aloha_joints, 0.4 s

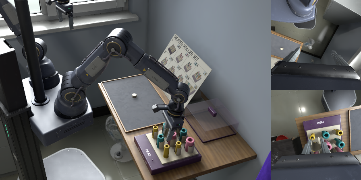R joints 35 25 -25 85 -6 64 -31, 289 -583 166, -14 7 -99, 39 92 1, 31. L joints -32 -15 -16 111 -23 90 19, 282 256 370, 0 0 -100, 0 100 0, 110. Torso joints 531. Base. Camera -458 -1268 1161, 51 62 -60, 78 -62 2
[-0.566, -0.263, -0.271, 1.932, -0.403, 1.576, 0.328, 1.00, 0.606, 0.431, -0.445, 1.477, -0.101, 1.110, -0.533, 0.28, 0.531, 0.000, 0.000, 0.000]

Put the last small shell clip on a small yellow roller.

[-0.566, -0.263, -0.271, 1.932, -0.403, 1.576, 0.329, 1.00, 0.658, 0.486, -0.457, 1.432, -0.058, 1.094, -0.510, 0.21, 0.531, 0.000, 0.000, 0.000]
